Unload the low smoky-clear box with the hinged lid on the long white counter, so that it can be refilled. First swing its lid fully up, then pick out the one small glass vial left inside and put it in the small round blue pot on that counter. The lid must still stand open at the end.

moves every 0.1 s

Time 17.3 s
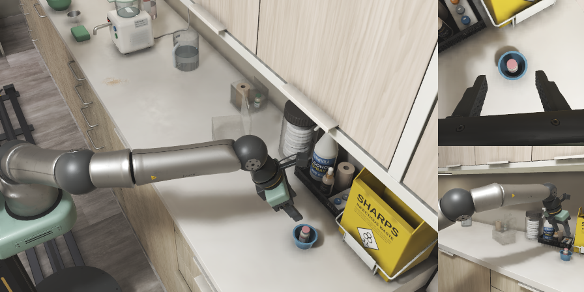C544 R549718418553585505510500400060e428677409

hold
hold
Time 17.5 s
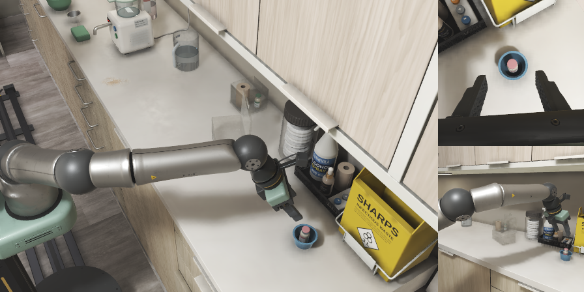C544 R549718418553585505510500400060e428677409

hold
hold
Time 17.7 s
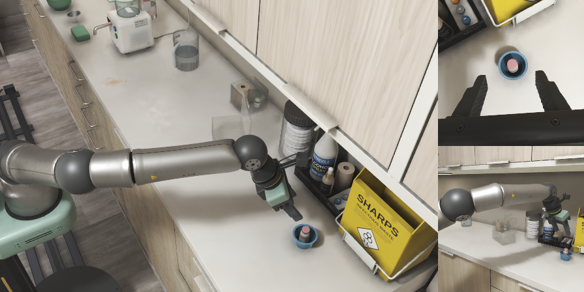C544 R549718418553585505510500400060e428677409

hold
hold
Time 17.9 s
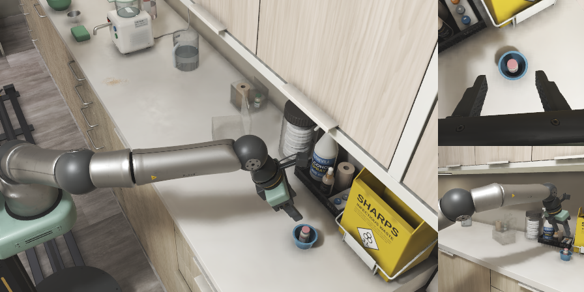C544 R549719418553585505510500400060e428677409

hold
hold
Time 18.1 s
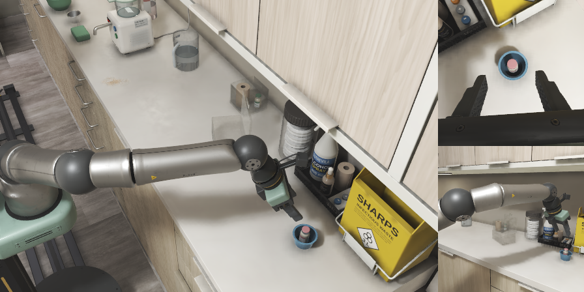C544 R549719418553585505510500400060e428677409

done
